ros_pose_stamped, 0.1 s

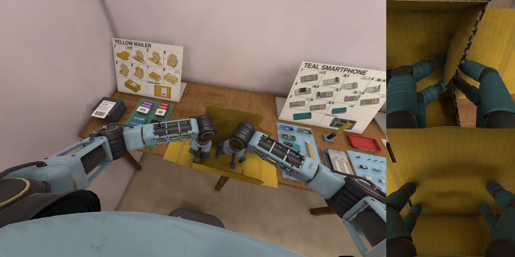R 432 -88 15, 13 -1 -99, 4 100 -1, 95, tips 18 -55 131, 19 56 130, -19 53 131, -19 -53 131. L 416 55 13, 2 8 -100, 4 100 8, 0, tips 19 3 128, 19 -12 128, -19 -4 126, -19 10 128. Base. Head 12 55. Camera 126 24 629, 56 11 -82, 21 -98 1
right_pose: {position: {x: 0.4321, y: -0.0882, z: 0.0154}, orientation: {x: 0.017, y: 0.998, z: -0.004, w: 0.065}}
right_gripper: {position: 0.0949}
right_thumb: {thumb_x: 0.0183, thumb_y: -0.0548, thumb_z: 0.1309}
right_index: {index_x: 0.0186, index_y: 0.0563, index_z: 0.1302}
right_middle: {middle_x: -0.0186, middle_y: 0.0532, middle_z: 0.1314}
right_ring: {ring_x: -0.0186, ring_y: -0.0533, ring_z: 0.1313}
left_pose: {position: {x: 0.4160, y: 0.0548, z: 0.0128}, orientation: {x: 0.022, y: 0.999, z: 0.038, w: 0.012}}
left_gripper: {position: 0.0000}
left_thumb: {thumb_x: 0.0188, thumb_y: 0.0027, thumb_z: 0.1279}
left_index: {index_x: 0.0186, index_y: -0.0117, index_z: 0.1278}
left_middle: {middle_x: -0.0186, middle_y: -0.0044, middle_z: 0.1261}
left_ring: {ring_x: -0.0186, ring_y: 0.0098, ring_z: 0.1284}
base: {forward: 0.0000, left: 0.0000, turn_left: 0.000}
head: {pan: 0.209, tilt: 0.959}

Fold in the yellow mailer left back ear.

right_pose: {position: {x: 0.4337, y: -0.0896, z: 0.0383}, orientation: {x: 0.018, y: 0.997, z: -0.002, w: 0.070}}
right_gripper: {position: 0.0964}
right_thumb: {thumb_x: 0.0189, thumb_y: -0.0547, thumb_z: 0.1310}
right_index: {index_x: 0.0186, index_y: 0.0564, index_z: 0.1306}
right_middle: {middle_x: -0.0186, middle_y: 0.0528, middle_z: 0.1316}
right_ring: {ring_x: -0.0186, ring_y: -0.0529, ring_z: 0.1312}
left_pose: {position: {x: 0.4166, y: 0.0540, z: 0.0012}, orientation: {x: 0.020, y: 0.996, z: 0.039, w: 0.072}}
left_thumb: {thumb_x: 0.0179, thumb_y: -0.0017, thumb_z: 0.1286}
left_index: {index_x: 0.0186, index_y: -0.0016, index_z: 0.1248}
left_middle: {middle_x: -0.0186, middle_y: 0.0026, middle_z: 0.1234}
left_ring: {ring_x: -0.0186, ring_y: -0.0014, ring_z: 0.1237}
base: {forward: 0.0002, left: 0.0001, turn_left: 0.000}
